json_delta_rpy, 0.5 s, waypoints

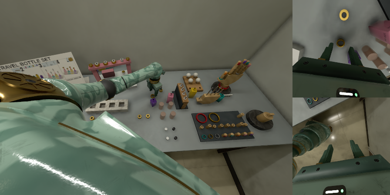R 332 -378 272, -1 0 -100, 51 -86 0, 54. L 500 261 59, 0 -1 -100, -38 -93 1, 50. Base. Head 35 56. Camera 95 40 665, 46 32 -83, 57 -82 0

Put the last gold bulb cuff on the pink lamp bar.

{"right": {"position": {"x": -0.4, "y": 0.4, "z": 0.2}}, "left": {"position": {"x": -0.5, "y": 3.2, "z": -43.1}, "rotation": {"roll": -0.1, "pitch": -0.3, "yaw": 0.4}}, "base": {"forward": 0.0, "left": -0.1, "turn_left": 0.0}, "head": {"pan": -0.1, "tilt": 0.0}}
